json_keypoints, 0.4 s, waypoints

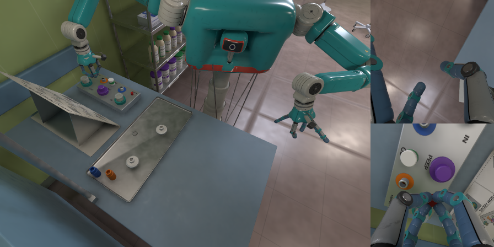R 136 -667 990, 1 0 -100, 66 -75 0, 7, tips 0 -10 122, 10 0 122, 0 11 122, -11 0 122. L 419 273 994, 27 28 -92, 66 -75 -4, 36, tips 0 25 124, 96 0 108, 0 -24 123, -96 0 108. Base. Camera 841 -188 1578, -59 0 -81, -5 100 3
{"right": {"points": [135.9, -667.8, 1109.6, 127.5, -657.1, 989.5, 145.5, -677.8, 989.6], "thumb": [0.0, -9.6, 121.9], "index": [9.5, 0.0, 122.2], "middle": [0.0, 11.3, 122.0], "ring": [-11.4, 0.0, 122.0]}, "left": {"points": [386.4, 238.6, 1103.9, 437.3, 251.7, 992.5, 400.6, 293.4, 994.5], "thumb": [0.0, 24.9, 123.6], "index": [96.5, 0.0, 108.3], "middle": [0.0, -24.1, 123.4], "ring": [-96.3, 0.0, 108.4]}, "base": [0.0, 0.0, 0.000]}

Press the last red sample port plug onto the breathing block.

{"right": {"points": [64.8, -624.7, 1098.0, 59.4, -616.5, 978.0, 71.2, -632.7, 978.1], "thumb": [-1.0, 7.0, 111.5], "index": [-15.1, 2.0, 105.0], "middle": [-4.0, -18.2, 99.0], "ring": [18.5, 2.0, 98.6]}, "left": {"points": [384.8, 238.5, 1103.3, 437.1, 251.7, 992.5, 400.0, 293.8, 994.2], "index": [96.0, 0.0, 108.6], "middle": [0.0, -24.9, 123.5], "ring": [-96.0, 0.0, 108.5]}}
